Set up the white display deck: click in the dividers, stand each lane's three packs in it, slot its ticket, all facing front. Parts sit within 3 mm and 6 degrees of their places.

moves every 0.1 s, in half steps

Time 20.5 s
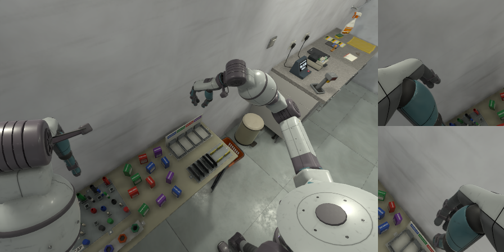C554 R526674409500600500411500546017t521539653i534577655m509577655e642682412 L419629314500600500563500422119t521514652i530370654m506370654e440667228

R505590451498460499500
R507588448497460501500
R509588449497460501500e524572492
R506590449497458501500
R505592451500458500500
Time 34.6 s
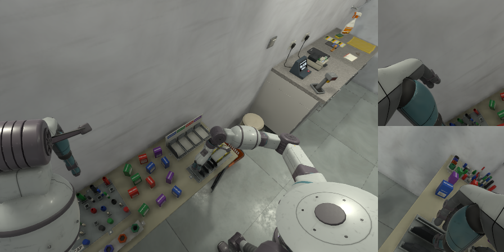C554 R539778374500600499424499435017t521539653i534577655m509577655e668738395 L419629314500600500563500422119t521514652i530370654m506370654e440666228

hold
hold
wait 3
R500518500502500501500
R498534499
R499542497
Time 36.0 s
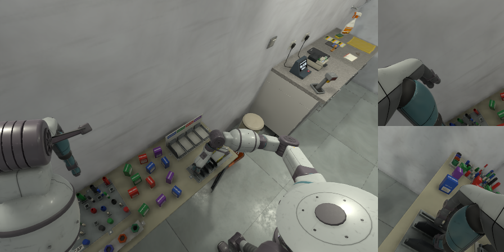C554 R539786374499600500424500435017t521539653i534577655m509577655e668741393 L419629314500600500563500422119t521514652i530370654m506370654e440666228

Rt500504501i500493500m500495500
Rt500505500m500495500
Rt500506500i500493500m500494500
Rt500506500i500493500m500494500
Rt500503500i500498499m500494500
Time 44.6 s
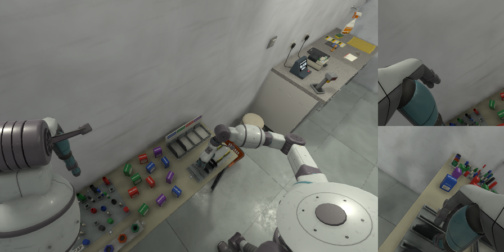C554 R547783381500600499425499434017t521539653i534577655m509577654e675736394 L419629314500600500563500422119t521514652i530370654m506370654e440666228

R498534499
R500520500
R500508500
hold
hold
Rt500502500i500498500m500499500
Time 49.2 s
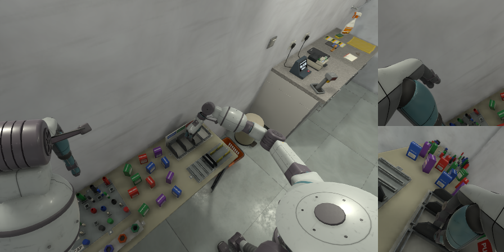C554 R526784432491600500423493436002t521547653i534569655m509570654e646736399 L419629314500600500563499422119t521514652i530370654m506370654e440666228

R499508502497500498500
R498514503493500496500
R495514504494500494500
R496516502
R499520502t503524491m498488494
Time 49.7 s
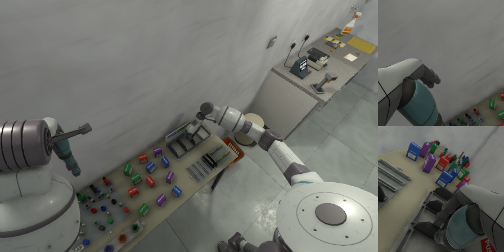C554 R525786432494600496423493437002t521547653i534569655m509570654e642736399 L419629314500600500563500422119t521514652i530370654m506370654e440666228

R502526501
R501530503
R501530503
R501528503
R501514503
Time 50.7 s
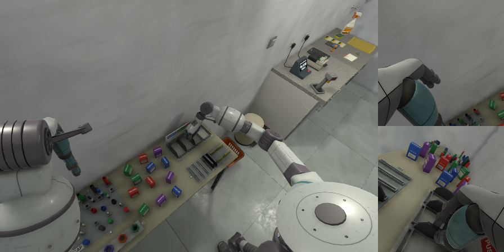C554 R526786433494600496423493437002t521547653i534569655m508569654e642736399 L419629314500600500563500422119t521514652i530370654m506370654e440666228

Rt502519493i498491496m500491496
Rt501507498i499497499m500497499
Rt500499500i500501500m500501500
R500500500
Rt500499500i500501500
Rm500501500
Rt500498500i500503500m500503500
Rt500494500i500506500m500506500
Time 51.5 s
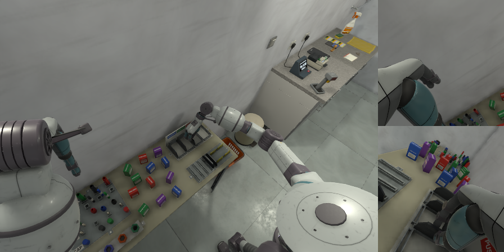C554 R525786433494600497423493437007t521544653i534572655m508572655e642736399 L419629314500600500563500422119t521514652i530370654m506370654e440666228

Rt500494500m500505500
Rt500496500
Rt500499500i500501500
Rm501500500
R500498500
R500482500
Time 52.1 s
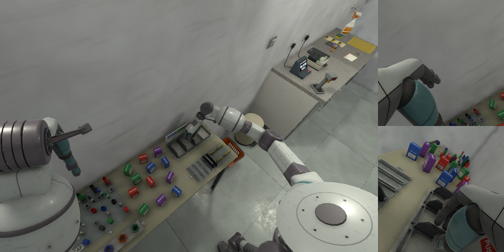C554 R525786433494600496423493437018t521539653i534577655m509577655e642736399 L419629314500600500563500422119t521514652i530370654m506370654e440666228

R502464497
R513452482
R529456462501498498500
R544470438e567490500
R556484419500496496500e579494495
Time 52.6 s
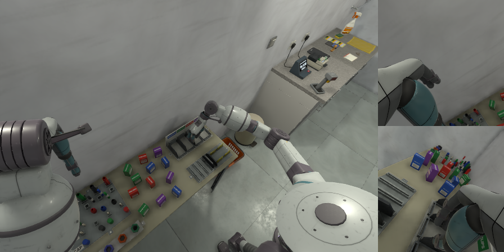C554 R531776425495600498423495436017t521539653i534577655m509577655e651733400 L419629314500600500563499422119t521514652i530370654m506370654e440666228

R563494412500496496500e582496490
R562500409500496496500e582498486
R562500409500496496500
R562502409500496496500
R558502416
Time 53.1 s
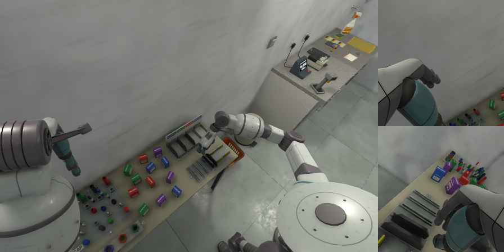C554 R549775400499600501425500433017t521539653i534577655m509577655e672732397 L419629314500600500563500422119t521514652i530370654m506370654e440666228

R551504426499498497500
R538516444499498497500
R525522464499498497500
R511518483
hold
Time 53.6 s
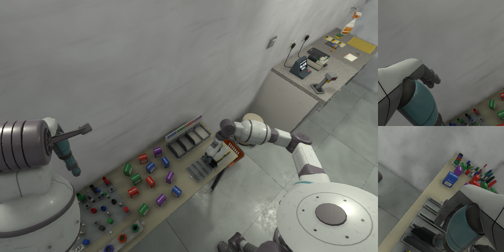C554 R556778389501600501426501432017t521539653i534577655m509577655e682731394 L419629314500600500563500422119t521514652i530370654m506370654e440666228

hold
hold
hold
hold
R499518502500498500500t500501500i500499500m500499500
R499532502t501505499i500497499m500497499e497506498
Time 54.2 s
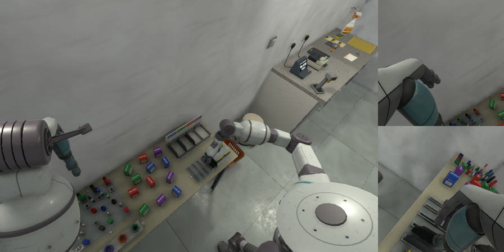C554 R556779389501600501427501432017t521539653i534577655m509577655e682732393 L419629314500600500563500422119t521514652i530370654m506370654e440666228

R497530498502500497500t500501500i500498500m500498500e493504500
R497514498506500494500t500502499i500498499m500499499
R496508495507500493500t500506499i499497499m499497499
R496508495507500493500t500499500i500499500m499500500
R497508498t500503500i500498500m500498500
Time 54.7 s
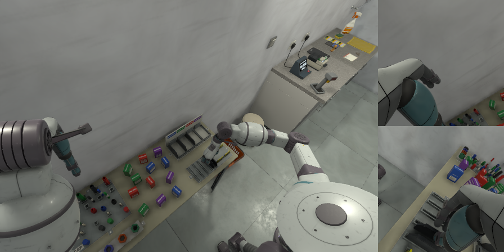C554 R555784389506600506427508432009t521543652i533573654m508574654e679733394 L419629314500600500563500422119t521514652i530370654m506370654e440666228

R498508499t500497501i500502501m500502501
R500510500501500498500
R499512497502500497500t500496501
hold
Rt500499500
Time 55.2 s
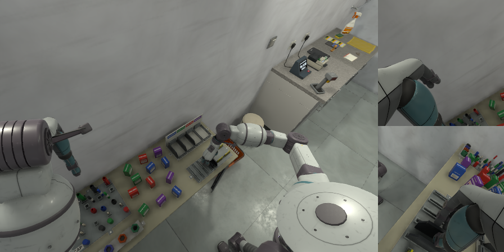C554 R555786389508599507427510432013t521541653i533575655m509575654e678733394 L419629314500600500563500422119t521514652i530370654m506370654e440666228

hold
hold
hold
Rt500502500i500497500m500498500
Rt500504500i500495500m500495500
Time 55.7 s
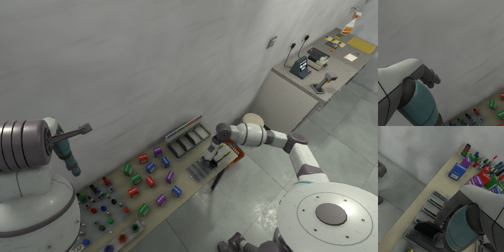C554 R555786389508599507427510432012t522542653i533573655m509574654e678733394 L419629314500600500563500422119t521514652i530370654m506370654e440666228

Rt500504500i500494500
Rt500504500i500494500m500495500
Rt500499500i500494500m500495500
Ri500499499m500498500
Rt501508497i499496498m500498498
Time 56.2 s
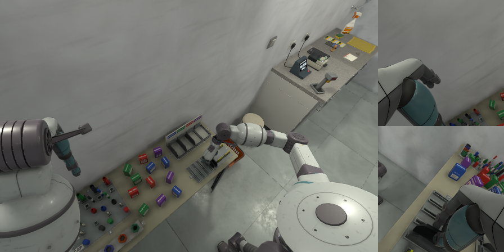C554 R555786389508599507427510432006t521542654i534567655m509568655e678733394 L419629314500600500563500422119t521514652i530370654m506370654e440666228

Rt502520494i499493497m500495497
Rt503528490i498488495m499491494
Rm499489495
R500496500i497487495
R500482500
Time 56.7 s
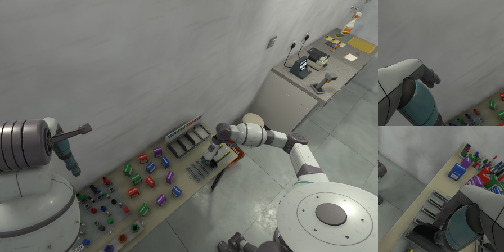C554 R555786389508599507427510432002t522546653i534568655m509569654e678733394 L419629314500600500563500422119t521514652i530370654m506370654e440666228

R499466502t503524491m499488494
R500450504
R496444514
R489444543499500502500
R481454575498502503500
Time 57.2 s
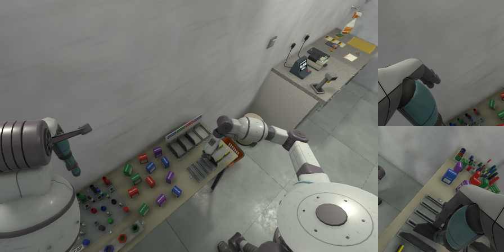C554 R553772395506600506427509432002t522546653i534568655m509569654e676730396 L419629313500600500563500422119t521514652i530370654m506370654e440666228

R475474600496502502500
R469492608496502502500e454494516
R469500613495502504500e450496516
R469500613497502505500e445498515
R472502612500504504500e441498515
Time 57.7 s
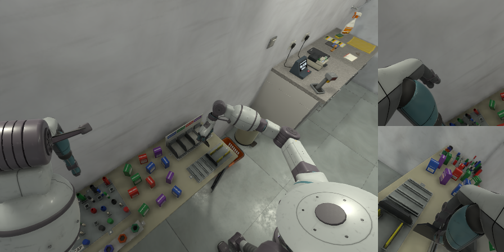C554 R546771423503600501426503433002t522546653i534568655m509569654e664728400 L419629314500600500563499422119t521514652i530370654m506370654e440666228

R471502609500504504500e437494514
R473506603500502504500
R476518587
R486534555502502501500
R493540526502502501500
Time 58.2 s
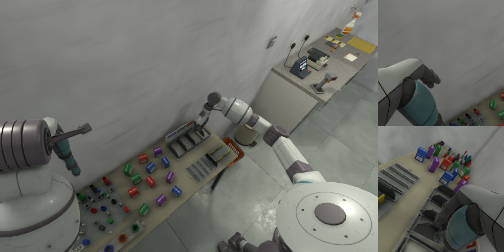C554 R540775444500600499424499435002t522546653i534568655m509569654e648728403 L419629314500600500563499422119t521514652i530370654m506370654e440666228

R499526509
hold
hold
hold
R502508501500502504500
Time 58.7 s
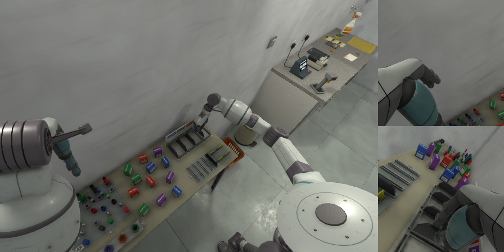C554 R540777445500600500424500435002t522546653i534568655m509569654e648729402 L419629314500600500563500422119t521514652i530370654m506370654e440666228

R503514502498506511500
R506520502497508512500
R506524502498506511500
R504524500
R501522498
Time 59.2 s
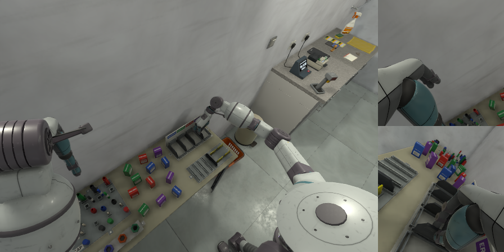C554 R541783445492600499422493438002t522546653i534568655m509569654e652733400 L420629314500600500563500422119t521514652i530370654m506370654e440666228

R499510497
R500508496
R501506498498500499500
R500510500495500497500
R498512503493500496500
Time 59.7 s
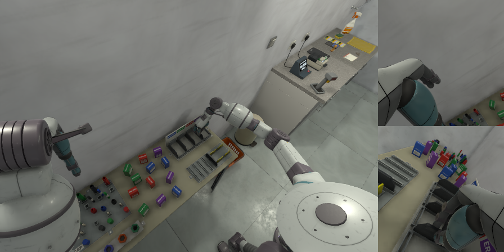C554 R541785445493600496421492439002t522546653i534568655m509569654e651734400 L419629314500600500563500422119t521514652i530370654m506370654e440666228

R495514504493500496500
R499516502
R500522500
R502528501e498502499
R500534500
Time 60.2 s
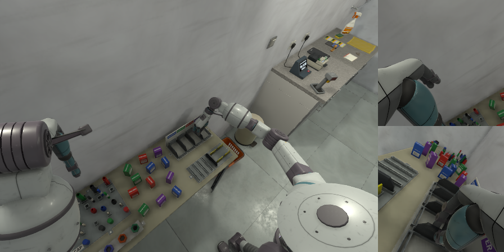C554 R540786445494600494421492439001t522546653i534568655m509569654e648734400 L420629313500600500563500422119t521514652i530370654m506370654e440666228

hold
R502530501
R500516500
R500502500
R500500500
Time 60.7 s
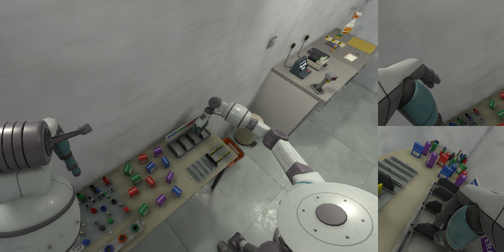C554 R540786445495600494421492439002t521546653i534568655m509569654e649734400 L419630314500600500563499422119t521514652i530370654m506370654e440667228

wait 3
Rt502519493i497490496m499492496
Rt501506498i499497499m500497499
Rt500499500i500501500m500501500
hold
Ri500501500m500501500
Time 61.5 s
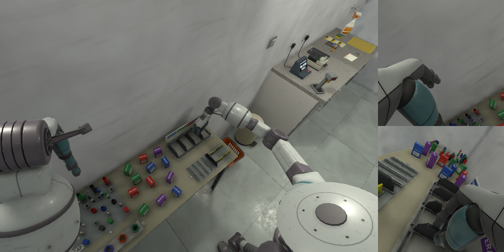C554 R540786445495600494421492439006t521543653i534569655m509570654e649733400 L419629314500600500563500422119t521514652i530370654m506370654e440666228

Rt501500500i500501500m500501500
Rt500498500i500503500m500503500
Rt500494500i500510500m500507500
Rt500493500i500507500m500505500
Rt500496500
R500496500t500500501m500501500
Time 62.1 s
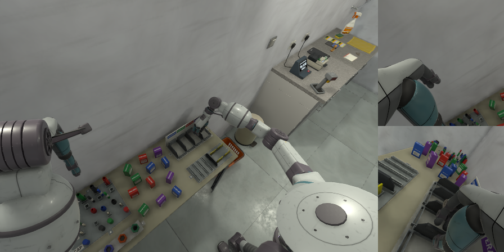C554 R540786445495600494421492439019t521537653i534577655m509576654e649734400 L419629314500600500563500422119t521514652i530370654m506370654e440666228

R500480500t500502500
R500462496
R511452476501500498500
R522456450501498498500
R534470424501498498500e573494494
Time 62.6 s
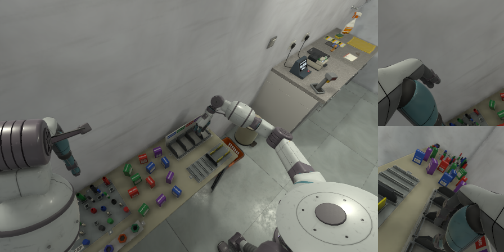C554 R543776438495600495422494438017t521539653i534577655m509577654e654731401 L419629314500600500563499422119t521514652i530370654m506370654e440666228

R539484404502496497500
R545496396
R544500393501496498500
R544502393501496498500
R543502395501496498500e571488481
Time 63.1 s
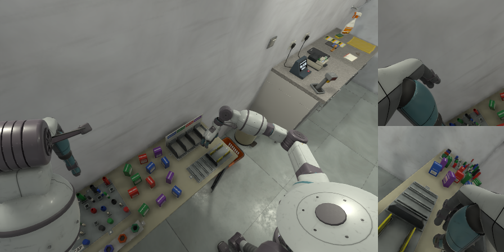C554 R555775411498600499423498436017t521539653i534577655m509577654e676731396 L419629314500600500563500422119t521514652i530370654m506370654e440666228

R541502401499498497500e566484482
R538506410499498497500e556486483
R528516433
R519524455498498499500
R508518479
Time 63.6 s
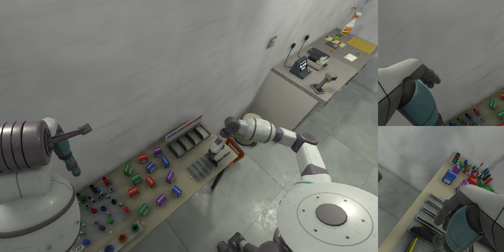C554 R562778393500600500424500434017t521539653i534577655m509577654e688728392 L419629314500600500563500422119t521514652i530370654m506370654e440666228

hold
hold
R500500500
R500504500
R500516500
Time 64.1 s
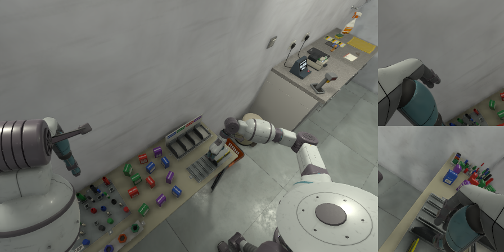C554 R562779393500600500424499434017t521539653i534577655m509577654e689729392 L419629314500600500563500422119t521514652i530370654m506370654e440666228

R497532501
R497538501
R500534500
R500520500
hold
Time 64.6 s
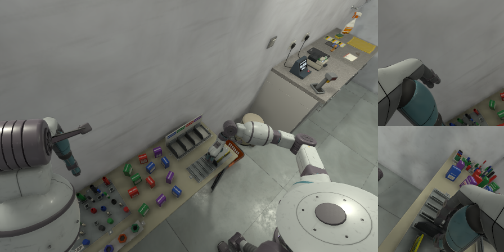C554 R562787394500600499424499434017t521539653i534577655m509577654e688732391 L419629314500600500563500422119t521514652i530370654m506370654e440666228

R500500500
hold
Rt500501500i500497499m500499500
Rt500504500i500494499m500495500
Ri500494500
Rt500504500m500495500
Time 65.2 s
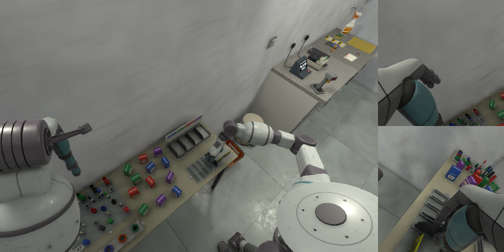C554 R562787394500600499424499434010t521542653i534572654m509573654e688732391 L419629314500600500563500422119t521514652i530370654m506370654e440666228

Rt500504500i500496500m500495500
Rt500504500i500494500m500495500
Rt500499500i500498500m500495500
Rt500505499i499498499m500498499
Rt502516495i498494497m499495497
